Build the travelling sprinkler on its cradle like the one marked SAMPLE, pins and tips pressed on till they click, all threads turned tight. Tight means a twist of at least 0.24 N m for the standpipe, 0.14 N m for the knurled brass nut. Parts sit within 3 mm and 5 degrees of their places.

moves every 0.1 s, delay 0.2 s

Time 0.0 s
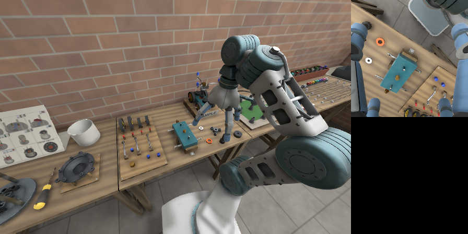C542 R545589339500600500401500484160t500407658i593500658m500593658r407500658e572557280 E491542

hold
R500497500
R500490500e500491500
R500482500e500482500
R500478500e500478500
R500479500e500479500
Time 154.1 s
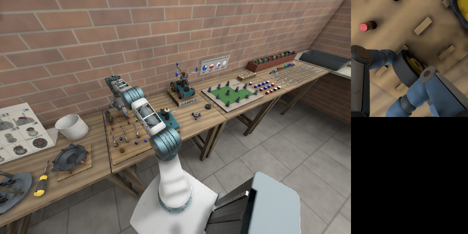C547 R402665417500600500452500588064t500459658i477500598m500542658r374500636e450591364 E446546

Rt500510498m500483496
Rt500511498m500481495
hold
R500500500500501500500
hold
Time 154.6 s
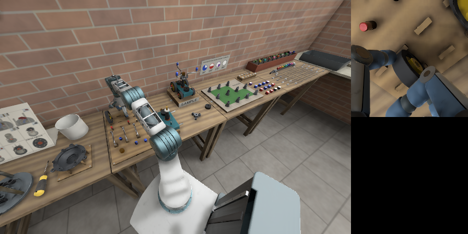C547 R402665417500600500452500588062t500460658i477500598m500541658r374500636e450592364 E446546

hold
R500494500
R502486500
R511475502
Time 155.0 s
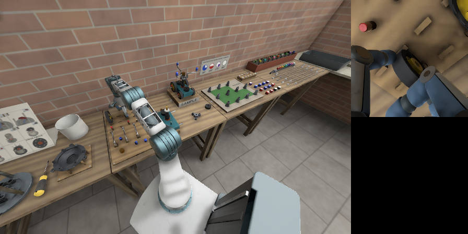C547 R402665417500600500453500588062t500460658i477500598m500541658r374500636e450591364 E446546

R524468503501500500500
R538469505e533477496
R547475506501500501500e540476498
R553481508
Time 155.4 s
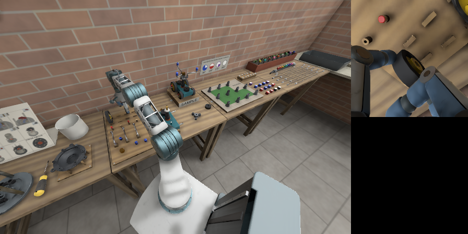C547 R409654418500600501453499588062t500460658i477500598m500541658r374500636e455586363 E446546

R554484507
R554486506501500500500
R555488506501501500500
R556488503501501500500
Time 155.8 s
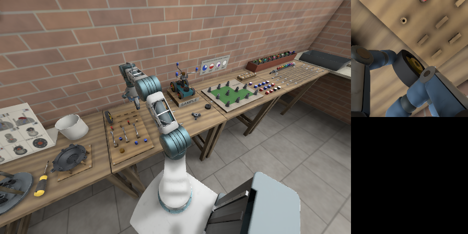C547 R431646421499600502453498588062t500460658i477500598m500541658r374500636e472576362 E446546

R555488500
R555488496501500501500
R554488492
R554488488501501500500
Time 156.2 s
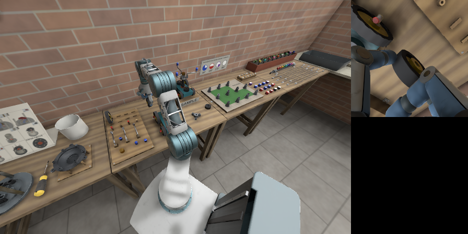C547 R455641422498600504454495589062t500460658i477500598m500541658r374500636e488568357 E446546

R553489485501501500500e537488477
R552489481
R552488478500501501500
R549489475
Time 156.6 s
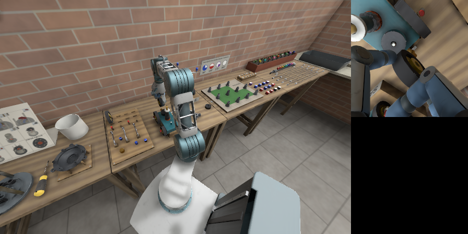C547 R478637417497600506455493589062t500460658i477500598m500541658r374500636e505561348 E446546

R548492474501501500500
R548498473501500500500
R547506472
R544518475500500500500
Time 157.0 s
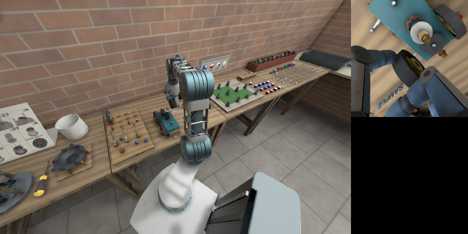C547 R499633407496600508456491589062t500460658i477500598m500541658r374500636e518556334 E446546

R538530478500501500500
R529541483500501500500
R521548488
R513549493500500500500e508505512
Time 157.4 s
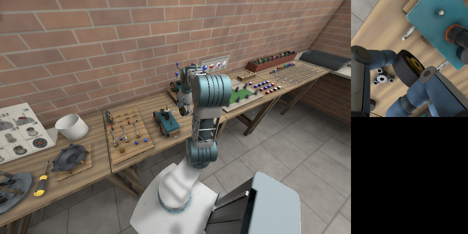C547 R517642397495599509456490589062t500460658i477500598m500541658r374500636e528554323 E446546

R507545496
R503533497
R500521499
R500509500
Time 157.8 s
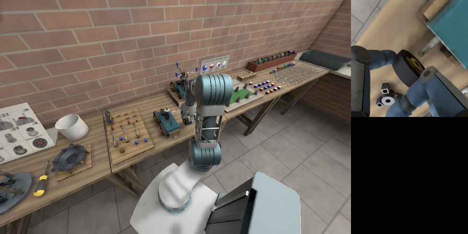C547 R522662394495600509456490589062t500460658i477500598m500541658r374500636e530556328 E446546

hold
R500500500
hold
hold
R498498499
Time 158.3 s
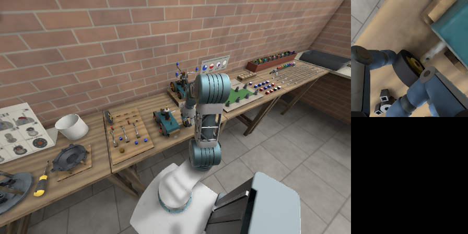C547 R522666394495599509456490589062t500460658i477500598m500541658r374500636e530557331 E446546

R495497499500499501500
R494498498500498501500
R495499498
R495500498
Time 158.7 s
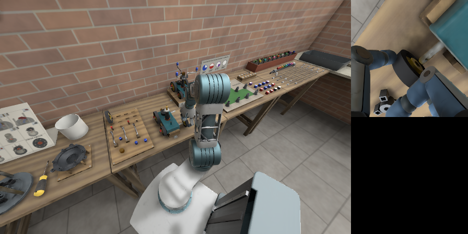C547 R521666393495599509456490589062t500460658i477500598m500541658r374500636e530557331 E446546

R495500497
R494500497
R494499497
R495499497
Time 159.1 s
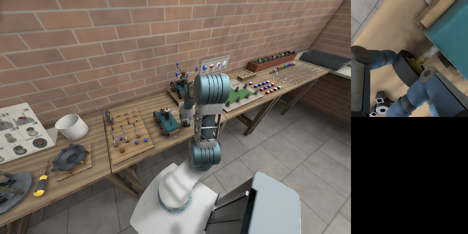C547 R519666392494599509455489589062t500460658i477500598m500541658r374500636e530556330 E446546

R495500497
R495500497
R495499497
R495499497
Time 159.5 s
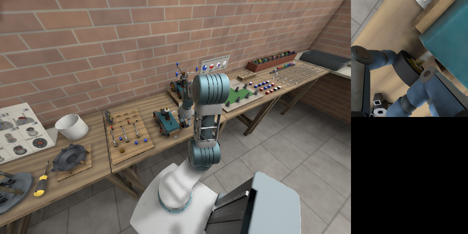C547 R517666391494599509455489589062t500460658i477500598m500541658r374500636e529556329 E446546

R494499497
R494499497
R495499497
R495499497
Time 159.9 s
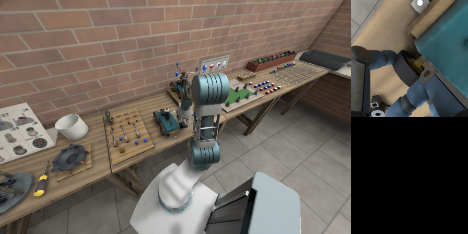C547 R515666390494599509455489589062t500460658i477500598m500541658r374500636e528556328 E446546

R494499497
R494499497
R495499497
R495499497
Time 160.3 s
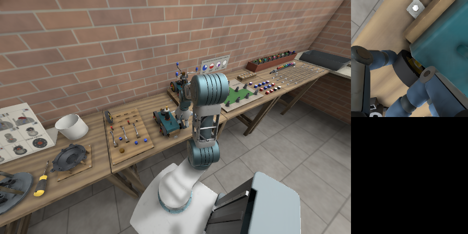C547 R512666389494599509455490589062t500460658i477500598m500541658r374500636e527555328 E446546

R495499497
hold
hold
Rt500494500m500504500
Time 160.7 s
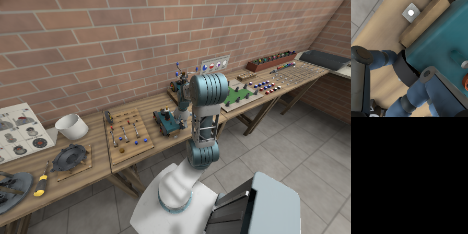C547 R510665388494599509455489589062t500460658i477500598m500541658r374500636e527555327 E446546

Rt500468499m500522501
Rt500463499m500523501
Rt500467497m500523501
Rt500491498m500516498
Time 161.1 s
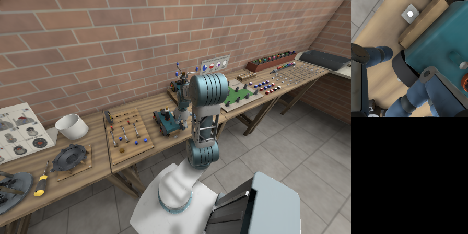C547 R510665388494599509455489589089t500443659i477500598m500551659r374500636e527555327 E446546

Rt500504500m500507498
Rt500509501m500502498
hold
hold
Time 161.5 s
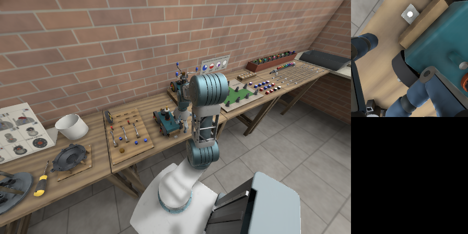C547 R510665388494599509455490589123t500427657i477500598m500569658r374500636e527555327 E446546

hold
Rt500501500
hold
R500499500
R500494500
R500486501
R498474501
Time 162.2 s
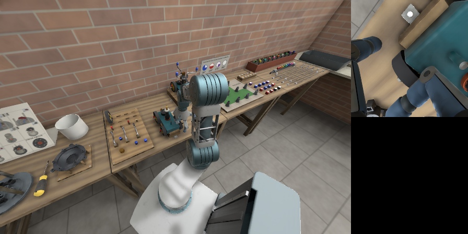C547 R510665388494599509455490589118t500432657i477500598m500568658r374500636e527555327 E446546

R494465502
R481460504
R468461506499500501500
R457467508
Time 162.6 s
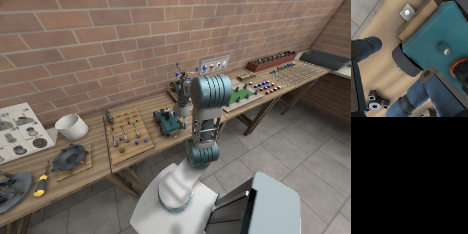C547 R509657388494599509455489589118t500432657i477500598m500568658r374500636e527554321 E446546

R453473510499499502500
R450477510
R449480510499500502500e482502518
R447483510
